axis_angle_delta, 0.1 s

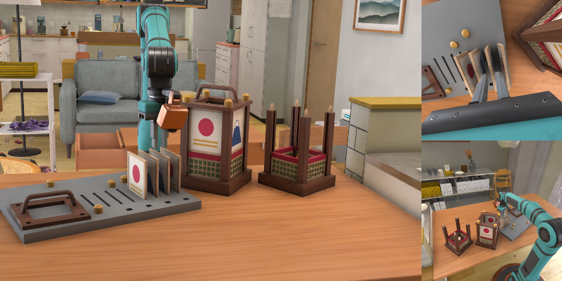R 518 -157 161, 0 0 -100, -10 99 0, 18. Camera 1846 -696 519, -86 45 -24, 46 89 3

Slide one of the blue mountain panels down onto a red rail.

position: 0.0 0.0 -0.3; rotation: -0.28 -0.96 -0.01 0.4
